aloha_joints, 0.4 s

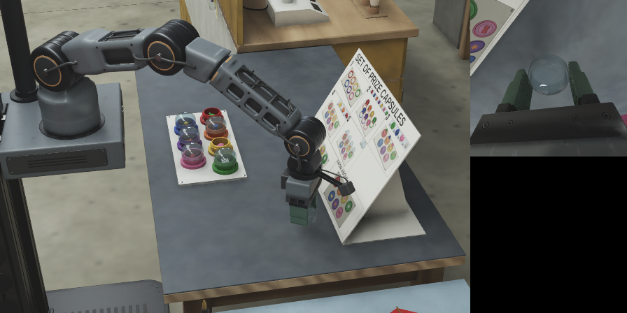R joints 34 66 55 0 58 -5, 562 -342 56, 1 0 -100, -49 -87 0, 54. Torso joints 583. Base. Camera 245 -1666 1084, 11 83 -55, 99 -14 -2
[0.598, 1.160, 0.967, 0.005, 1.010, -0.086, 0.57, 0.583, 0.000, 0.000, 0.000]

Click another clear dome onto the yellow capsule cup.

[0.495, 0.838, 1.474, 0.006, 0.827, 0.015, 0.55, 0.583, 0.000, 0.000, 0.000]
